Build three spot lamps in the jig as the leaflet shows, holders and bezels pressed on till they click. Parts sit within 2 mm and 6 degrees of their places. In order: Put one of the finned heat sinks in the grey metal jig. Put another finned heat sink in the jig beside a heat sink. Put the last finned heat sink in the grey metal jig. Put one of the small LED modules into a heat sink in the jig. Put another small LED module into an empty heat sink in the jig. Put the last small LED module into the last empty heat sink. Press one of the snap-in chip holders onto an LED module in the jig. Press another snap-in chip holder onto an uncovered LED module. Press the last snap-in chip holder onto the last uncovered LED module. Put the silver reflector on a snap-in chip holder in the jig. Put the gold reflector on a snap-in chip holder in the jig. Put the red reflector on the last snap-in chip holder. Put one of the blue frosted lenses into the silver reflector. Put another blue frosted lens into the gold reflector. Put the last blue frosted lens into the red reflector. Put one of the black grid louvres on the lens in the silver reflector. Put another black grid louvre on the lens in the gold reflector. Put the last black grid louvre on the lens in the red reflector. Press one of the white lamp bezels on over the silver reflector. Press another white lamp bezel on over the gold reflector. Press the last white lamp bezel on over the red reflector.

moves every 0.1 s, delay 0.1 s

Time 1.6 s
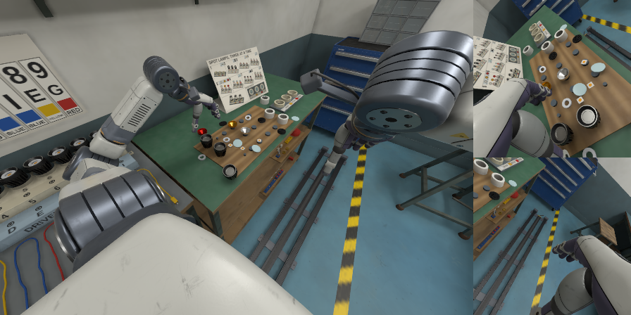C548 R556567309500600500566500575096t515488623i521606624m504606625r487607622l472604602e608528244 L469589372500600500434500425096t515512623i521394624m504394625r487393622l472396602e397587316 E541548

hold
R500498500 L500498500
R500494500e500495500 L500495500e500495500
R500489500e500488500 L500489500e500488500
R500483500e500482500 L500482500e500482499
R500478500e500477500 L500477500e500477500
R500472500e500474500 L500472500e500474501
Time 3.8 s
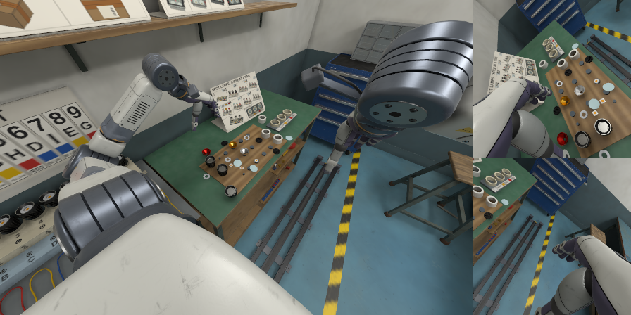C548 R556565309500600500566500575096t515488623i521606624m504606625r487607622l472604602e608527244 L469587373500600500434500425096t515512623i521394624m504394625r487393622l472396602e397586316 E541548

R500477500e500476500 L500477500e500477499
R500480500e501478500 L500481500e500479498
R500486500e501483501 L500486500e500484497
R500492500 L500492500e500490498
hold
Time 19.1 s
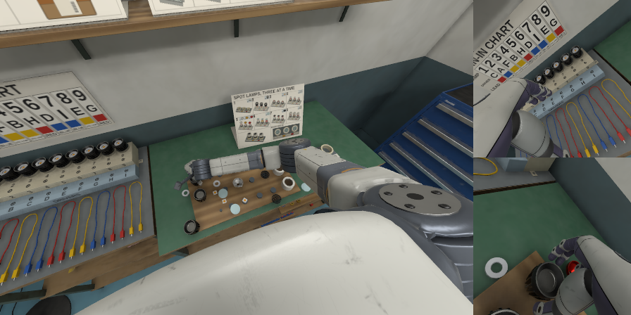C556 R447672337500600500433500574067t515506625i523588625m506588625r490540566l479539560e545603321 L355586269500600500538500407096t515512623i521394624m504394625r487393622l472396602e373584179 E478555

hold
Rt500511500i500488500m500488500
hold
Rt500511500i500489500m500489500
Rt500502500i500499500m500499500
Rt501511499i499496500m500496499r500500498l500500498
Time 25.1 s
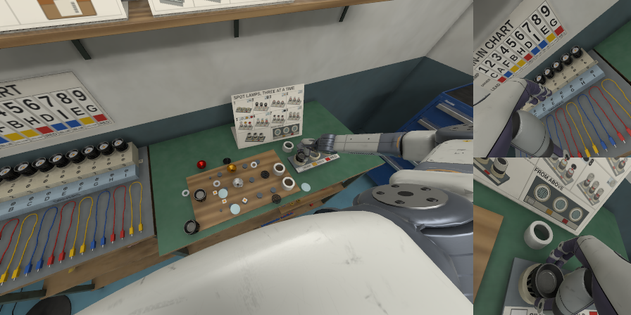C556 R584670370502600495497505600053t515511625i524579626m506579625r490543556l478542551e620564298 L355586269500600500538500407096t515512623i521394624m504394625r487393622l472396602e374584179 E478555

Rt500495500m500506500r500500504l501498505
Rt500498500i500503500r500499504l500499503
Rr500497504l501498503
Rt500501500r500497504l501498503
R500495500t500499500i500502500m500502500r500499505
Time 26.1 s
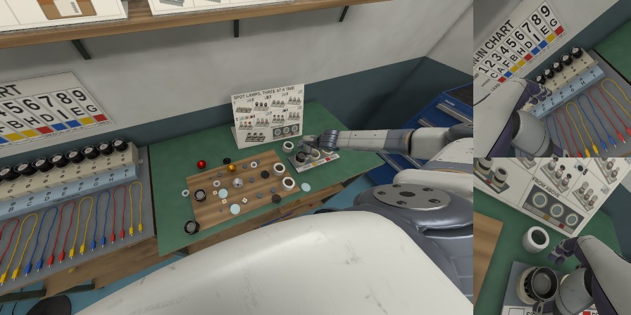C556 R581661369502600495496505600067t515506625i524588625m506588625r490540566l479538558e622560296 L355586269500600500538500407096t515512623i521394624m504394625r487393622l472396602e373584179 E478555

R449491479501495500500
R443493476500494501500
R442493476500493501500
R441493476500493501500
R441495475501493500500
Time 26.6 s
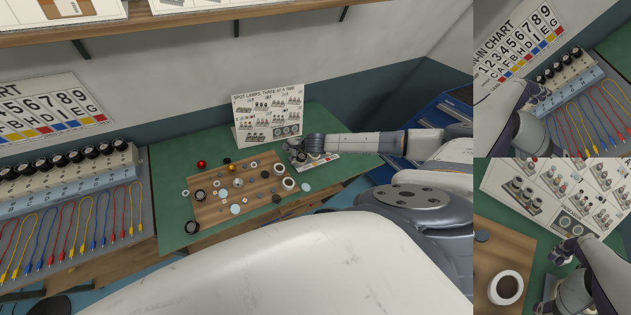C556 R559657360501600496488504599067t515506625i524588625m506588625r490540566l478539559e620563298 L355586269500600500538500407096t515512623i521394624m504394625r487393622l472396602e374584179 E478555

R441495475501493500500e483519519
R441496475501492500500e479523520
R441496476500492501500e476524521
R441498475500492501500e473528520
R442499476500492501500e469529520
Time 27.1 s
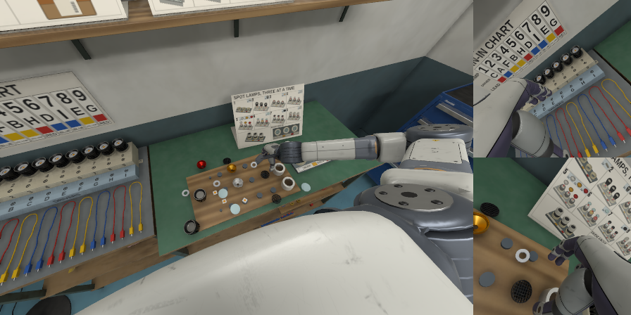C556 R531655348502600497476503597067t515506625i524588625m506588625r490540566l478539559e612573306 L355586269500600500538500407096t515512623i521394624m504394625r487393622l472396602e373584179 E478555

R441500475501492500500e463531521
R441501475501492500500e459531520
R441502475501493500500e456530519
R441503476500493501500
R442504475500493501500
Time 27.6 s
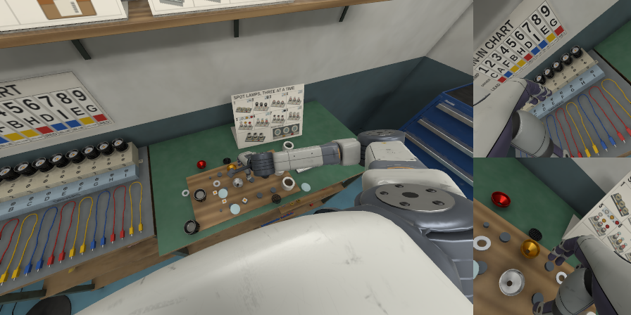C556 R503655336501600499464502593067t515506625i524588625m506588625r490540566l478539559e594588316 L355586269500600500538500407096t515512623i521394624m504394625r487393622l472396602e373584179 E478555

R442504475500493500500
R442505475501493500500e445524509
R441505475501493500500e443521506
R443506477501494501500e445518503
R446506477500494501500e448516498
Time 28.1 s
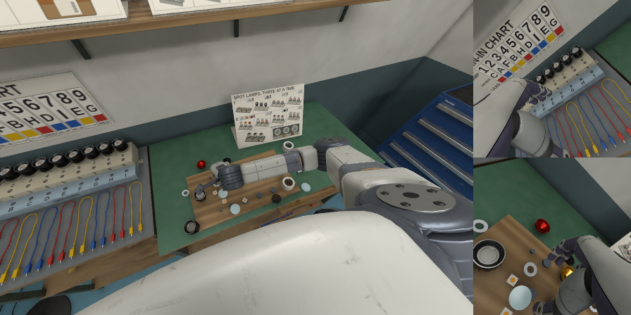C556 R476657324501600500453501588067t515506625i524588625m506588625r490540566l478539559e569600320 L355586269500600500538500407096t515512623i521394624m504394625r487393622l472396602e373584179 E478555

R456505481500496501500e457512497
R467503485500497500500
R480503491501498500500
R490501496
hold
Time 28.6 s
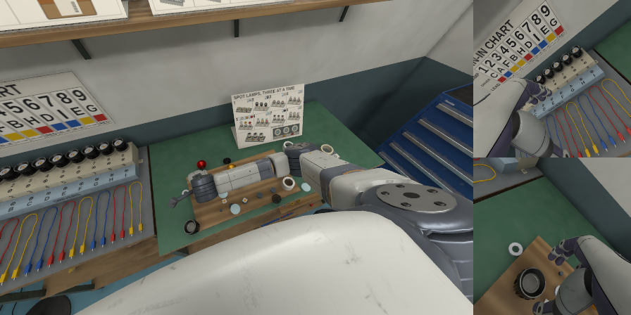C556 R456659316501600500447500585067t515506625i524588625m506588625r490540566l478539559e550606319 L355586269500600500538500407096t515512623i521394624m504394625r487393622l472396602e374584179 E478555

hold
hold
R501507500500494500500
R500514500500488500500
R501521501499486500500
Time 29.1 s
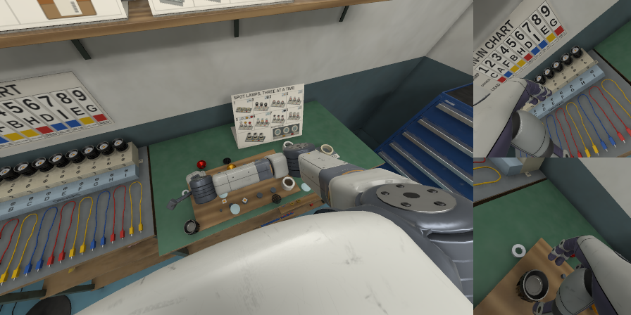C556 R456660316500600501443500582067t515506625i524588625m506588625r490540566l478539559e549606319 L355586269500600500538500407096t515512623i521394624m504394625r487393622l472396602e374584179 E478555

R500524501499489501500
R500525500
R500522500500498500500
R500513500e499502498
hold
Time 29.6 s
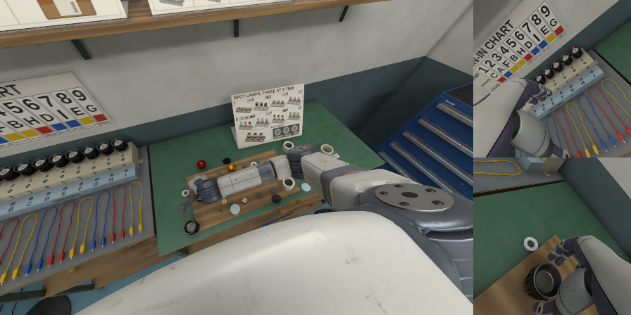C556 R455671316500600500434500575067t515506625i524588625m506588625r490540566l478539559e552607318 L355586269500600500538500407096t515512623i521394624m504394625r487393622l472396602e373584179 E478555

hold
hold
Rt500511500i500488500m500488500
hold
Rt500510500i500489500m500489500
Rt500502500i499499500m500499500
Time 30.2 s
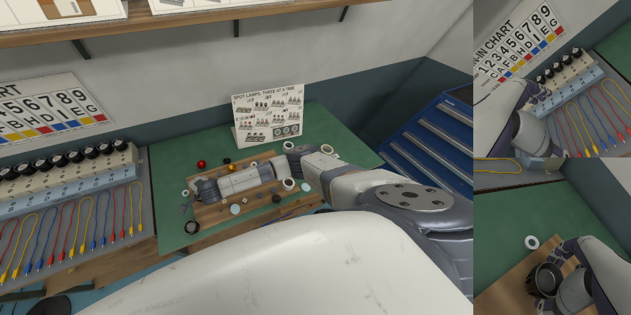C556 R456672316500600500433500575053t515512625i524580626m506580626r490540566l478539559e552607318 L355586269500600500538500407096t515512623i521394624m504394625r487393622l472396602e373584179 E478555

Rt501511499i499496500m500496499r500500498l501500499
Rt501520497i499492499m500493498r500500497l501500497
Rt501522496i499490498m500491497r500500497
Rt501523496i499487498m500488497r500500497l501500497
Ri499487498m500487497r500500497
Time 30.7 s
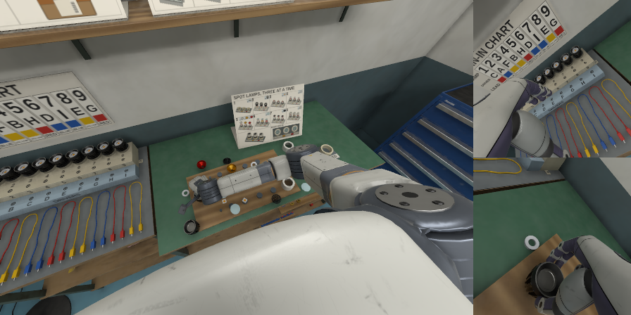C556 R456672316500600500434500575051t515513624i524579626m506579625r490540563l479539557e552607318 L355586269500600500538500407096t515512623i521394624m504394625r487393622l472396602e373584179 E478555

Rr500500497l500501498
Rt501523496m499488497r500500497l500500498
hold
Rr500501497l500501498
R501496500
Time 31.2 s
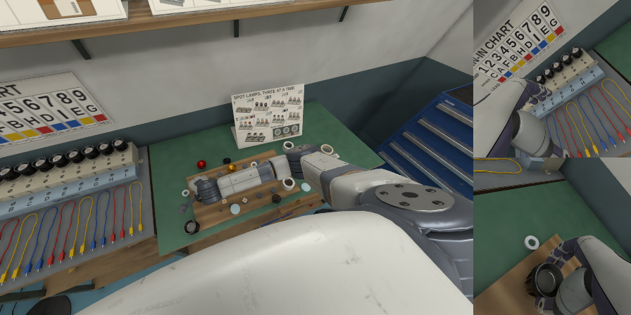C556 R456671316500600500434500575050t515513624i524578625m506578625r490540559l479540553e552607318 L355586269500600500538500407096t515512623i521394624m504394625r487393622l472396602e373584179 E478555

R503487501
R511479505500502501500
R524477511500504501500r499501499l500501499
R539481516500507500500e536485506
R550485521500509500500e545482504
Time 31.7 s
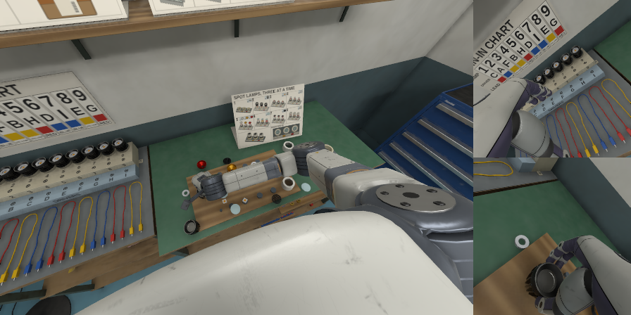C556 R462664318500600500436500577050t515513624i524578625m506578625r490541557l478541551e557605320 L355586269500600500538500407096t515512623i521394624m504394625r487393622l472396602e374584179 E478555

R556488523500510500500r500502499e550480501
R557489523500510500500
R557489523500511499500
R557491523500511499500
R557493523500512499500e547475489
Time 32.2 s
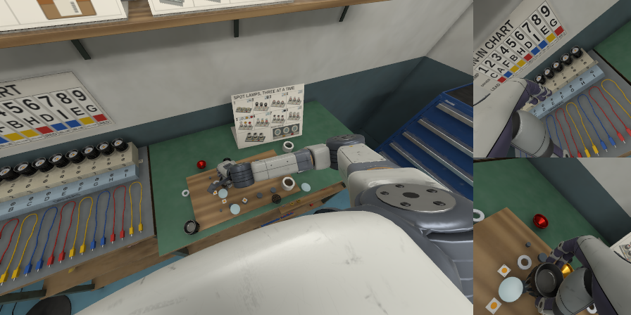C556 R490658330500600500452500587050t515513624i524578625m506578625r490543556l478542551e585594318 L355586268500600500538500407096t515512623i521394624m504394625r487393622l472396602e374584179 E478555

R558494524500512500500e545473487
R557495524500512500500e542472485
R558495524500513500500e540472483
R558495523500513500500e536471482
R557494523500513500500
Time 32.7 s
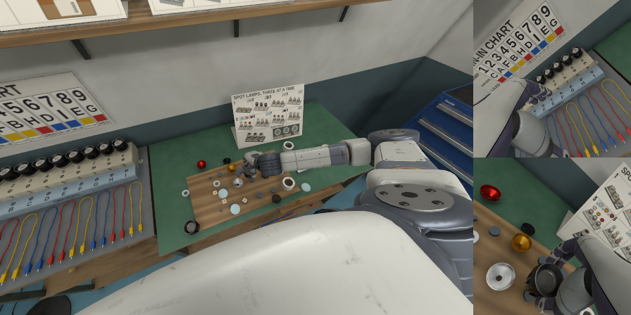C556 R515656340500600500469500595050t515513624i524578625m506578625r490543556l478542551e601583312 L355586268500600500538500407096t515512623i521394624m504394625r487393622l472396602e373584179 E478555

R558494524500513499500
R558494524500513499500
R558495524500513499500
R557494524500513500500
R557495523500513500500
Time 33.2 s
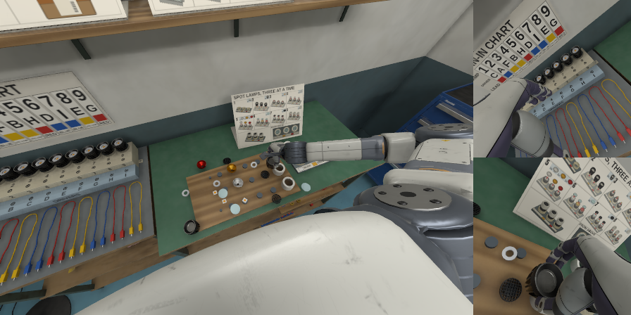C556 R543653352500600500489500599050t515513624i524578625m506578625r490543556l478542551e615570303 L355586269500600500538500407096t515512623i521394624m504394625r487393622l472396602e373584179 E478555

R558494523500513500500
R558495523500513500500
R558494524501512500500
R558495524501512500500
R558497524500511499500
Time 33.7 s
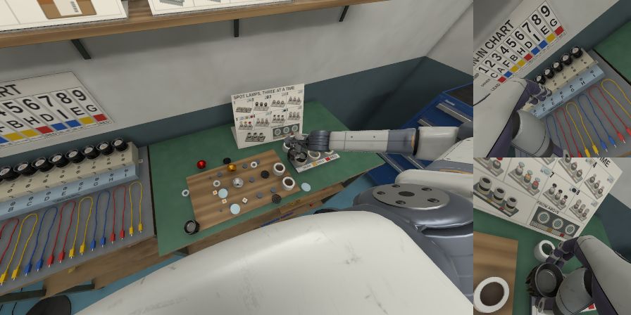C556 R570651363500600500510500599050t515513624i524578625m506578625r490543556l478542551e623559295 L355586269500600500538500407096t515512623i521394624m504394625r487393622l472396602e373584179 E478555

R557499524500511499500
R557500524500510500500
R554505522500510500500
R547514519500509500500
R536519514500507500500
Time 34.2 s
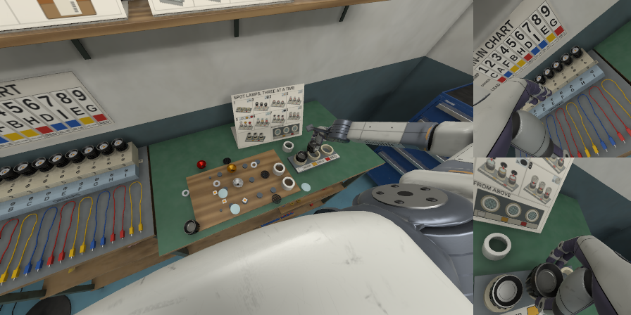C556 R599653375500600500529500596050t515513624i524578625m506578625r490543556l478542551e624556292 L355586269500600500538500407096t515512623i521394624m504394625r487393622l472396602e373584179 E478555

R525519510500505499500
R515513506
R505507502
R501501500501500500500t501523496i498488498m501489497
hold
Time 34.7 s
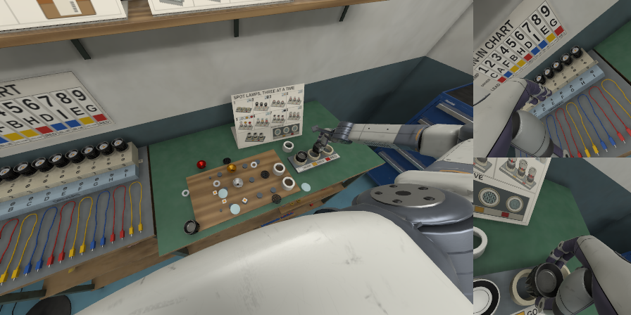C556 R606659378500600499533500594050t515513624i524578625m506578625r490543556l478542551e623559294 L355586268500600500538500407096t515512623i521394624m504394625r487393622l472396602e373584179 E478555

hold
R500508502499500501500
R499517503497500502500
R499525502e492512511
R499524501
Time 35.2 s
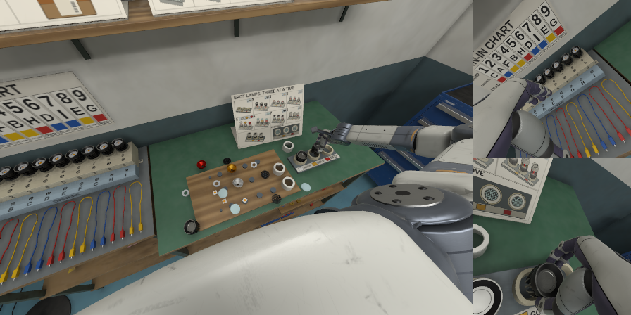C556 R605663379499600498533503594050t515513624i524578625m507578625r490543556l478542551e622561295 L355586269500600500538500407096t515512623i521394624m504394625r487393622l472396602e373584179 E478555

R500519500
R500513500
hold
hold
hold
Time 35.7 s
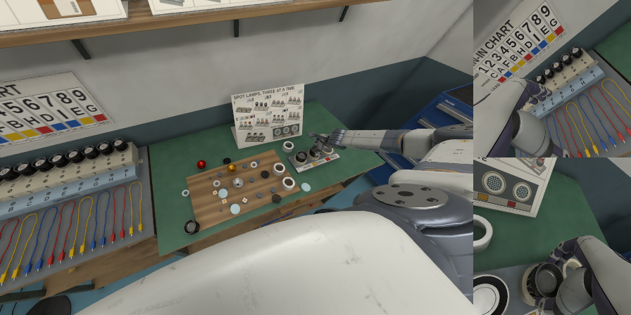C556 R605669379498600497533503594050t515513624i524578625m507578625r490543556l478542551e620565299 L355586269500600500538500407096t515512623i521394624m504394625r487393622l472396602e373584179 E478555

hold
R500500500500500501500t501512499i499494499m500494499
Rt500501500i500500501m500499500
Rt500498500i500502500m500502500
R500499500t500496500i500504500m500504500
Rt500494500i500507500m500507500r500499502l500499501
Rt500496500i500506500m500506500r500496503l501497503
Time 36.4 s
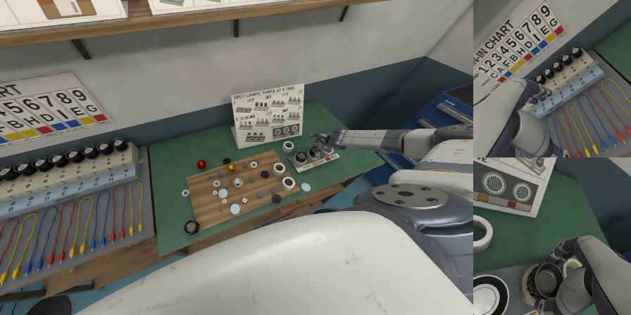C556 R605669379498600497533503594055t515510625i524581626m507581625r490543556l478542551e620565298 L355586269500600500538500407096t515512623i521394624m504394625r487393622l472396602e373584179 E478555

R500500500r500499505l500499504
Rt500501500r500499504l500499503
Rr500501505l500500502
R500495499t500499500i500502500m500502500l500500503
R499485499r500500503
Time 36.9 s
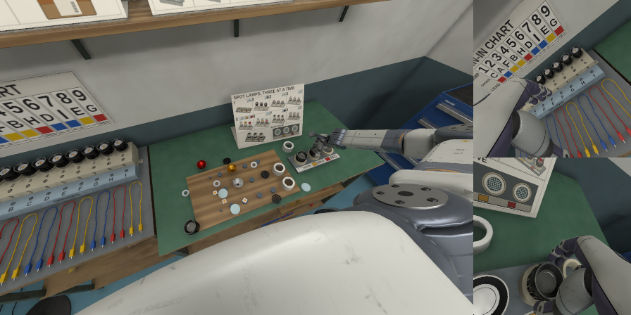C556 R605669379498600497533503594064t515507625i524587626m507586625r490541563l478539556e620565298 L355586269500600500538500407096t515512623i521394624m504394625r487393622l472396602e373584179 E478555

R495477497500499499500r500500502l501500502
R487475493500496499500l501500502
R475480485499493499500r500499501
R462487477499490499500r500499501
R452493471499488498500l500499501
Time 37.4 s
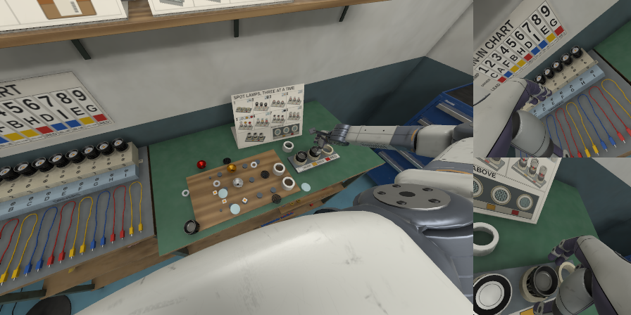C556 R601660376499600497529503596067t515506625i524588626m507588625r490541565l479540559e623559295 L355586269500600500538500407096t515512623i521394624m504394625r487393622l472396602e373584179 E478555

R448496468499486498500
R446496468499485498500
R445496467498484498500
R445496467498483497500
R446496467498483497500
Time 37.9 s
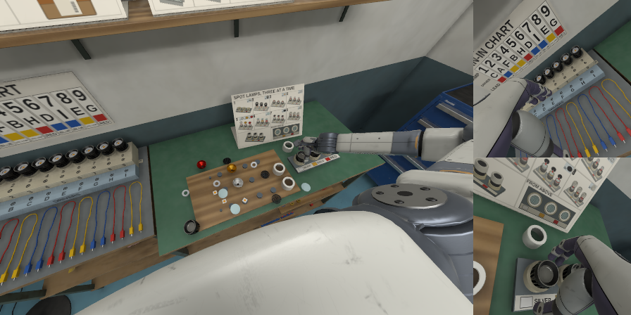C556 R574657359504600496504504600067t515506625i524588626m507588625r490540566l478539560e623559294 L355586269500600500538500407096t515512623i521394624m504394625r487393622l472396602e373584179 E478555

R446497467498482497500
R446497467498482498500
R446497467498482497500e489516514
R446498467499482497500e486518517
R445498467499481497500
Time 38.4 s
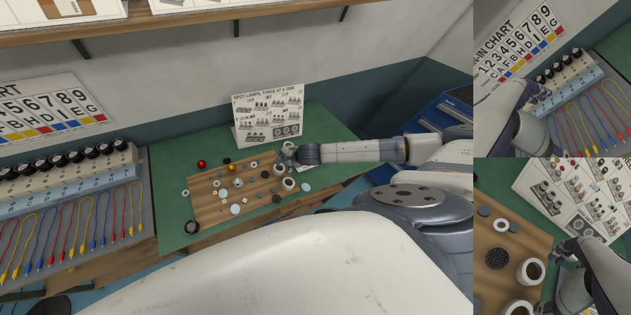C556 R552656345510599495478507597067t515506625i524588626m507588625r490540566l478539560e620564298 L355586269500600500538500407096t515512623i521394624m504394625r487393622l472396602e373584179 E478555

R445499466498480497500
R445499467498480497500
R446500467498481497500
R446500467498481497500e465530524
R446501466498481497500e460530525
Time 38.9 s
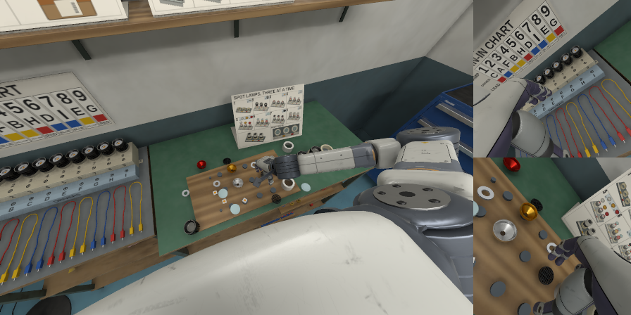C556 R523655328517599498446511584067t515506625i524588626m507588625r490540566l478539560e607580309 L355586269500600500538500407096t515512623i521394624m504394625r487393622l472396602e373584179 E478555

R445502466498481497500e455530525
R445502466499481497500e451530522
R445502467499481497500
R446503467499481497500
R446503466498482497500
